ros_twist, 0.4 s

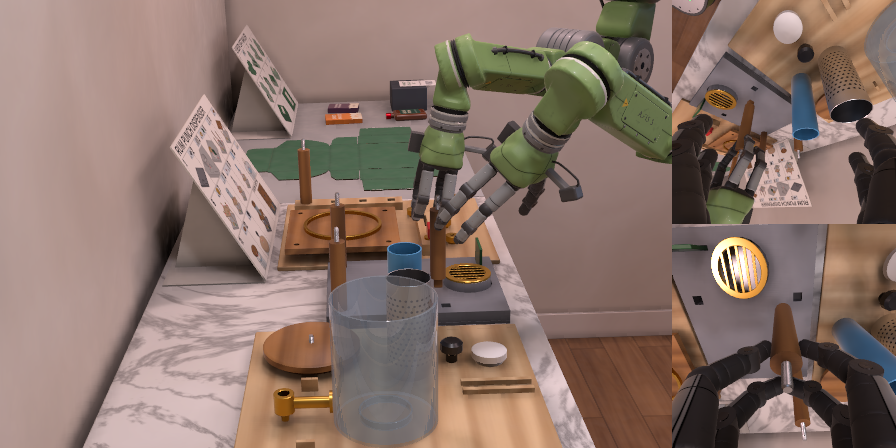R 549 84 173, 20 -3 -98, 18 98 1, 20, tips 18 -16 146, 18 20 146, -18 6 142, -18 -6 142. L 512 274 241, 33 -47 -82, 82 57 0, 126, tips 18 74 146, 18 -74 147, -18 -74 147, -18 74 146. Base. Camera 914 1474 697, -14 -93 -35, -99 17 -4

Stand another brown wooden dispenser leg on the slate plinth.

right_twist: {linear: {x: -0.009, y: 0.061, z: -0.023}, angular: {x: 0.00, y: 0.00, z: 0.00}}
right_gripper: {position: 0.005}
right_thumb: {thumb_x: 0.000, thumb_y: 0.000, thumb_z: 0.000}
right_index: {index_x: 0.000, index_y: -0.003, index_z: -0.003}
right_middle: {middle_x: 0.000, middle_y: 0.000, middle_z: 0.000}
right_ring: {ring_x: 0.000, ring_y: 0.000, ring_z: 0.000}
left_twist: {linear: {x: 0.000, y: 0.000, z: 0.000}, angular: {x: 0.00, y: 0.00, z: 0.00}}
left_gripper: {position: 0.126}
left_thumb: {thumb_x: 0.000, thumb_y: 0.000, thumb_z: 0.000}
left_index: {index_x: 0.000, index_y: 0.000, index_z: 0.000}
left_middle: {middle_x: 0.000, middle_y: 0.000, middle_z: 0.000}
left_ring: {ring_x: 0.000, ring_y: 0.000, ring_z: 0.000}
cmd_vel: {linear: {x: 0.000, y: 0.000}, angular: {z: 0.000}}
